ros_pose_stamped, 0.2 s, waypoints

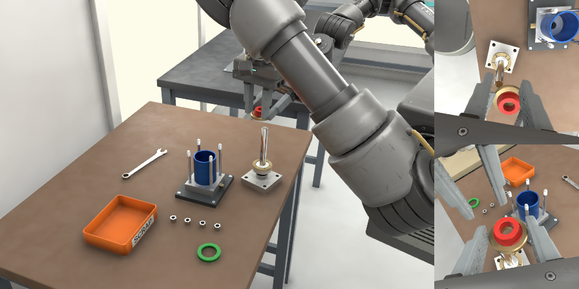R 467 7 203, 22 84 -50, 97 -26 0, 48. L 456 50 223, 0 0 -100, 100 0 0, 34. Base. Camera -3 776 658, 53 -67 -53, -78 -62 0
right_pose: {position: {x: 0.4668, y: 0.0067, z: 0.2032}, orientation: {x: -0.688, y: -0.527, z: -0.395, w: 0.305}}
right_gripper: {position: 0.0477}
left_pose: {position: {x: 0.4559, y: 0.0495, z: 0.2232}, orientation: {x: 0.705, y: 0.709, z: -0.001, w: 0.001}}
left_gripper: {position: 0.0336}
base: {forward: 0.0000, left: 0.0000, turn_left: 0.000}

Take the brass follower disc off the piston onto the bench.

right_pose: {position: {x: 0.5118, y: -0.0144, z: 0.1950}, orientation: {x: -0.687, y: -0.527, z: -0.396, w: 0.305}}
right_gripper: {position: 0.0340}
left_pose: {position: {x: 0.4562, y: 0.0463, z: 0.2211}, orientation: {x: 0.705, y: 0.709, z: -0.001, w: 0.001}}
base: {forward: -0.0001, left: 0.0000, turn_left: 0.000}
